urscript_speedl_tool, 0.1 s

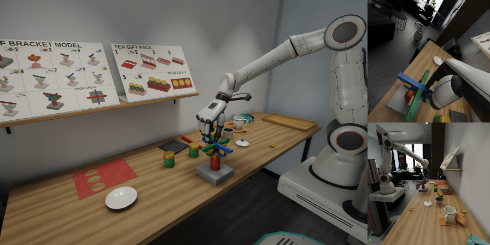R 131 367 761, 2 100 -3, -81 -1 -59, 7, tips 21 45 177, 23 84 179, 9 64 89, -14 61 80, -31 59 72. Base. Camera 536, 0 34 94, 100 1 0

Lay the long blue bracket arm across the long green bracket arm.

speedl(in_tool([0.000, 0.000, 0.000, 0.00, 0.00, 0.00]), a=5)
rq_move(221)
set_thumb([0.000, 0.012, 0.004])
set_index([0.000, 0.000, 0.000])
set_middle([0.000, -0.007, 0.031])
set_ring([0.000, -0.013, 0.010])
set_little([0.005, -0.008, 0.024])
set_base([0.000, 0.000, 0.00])
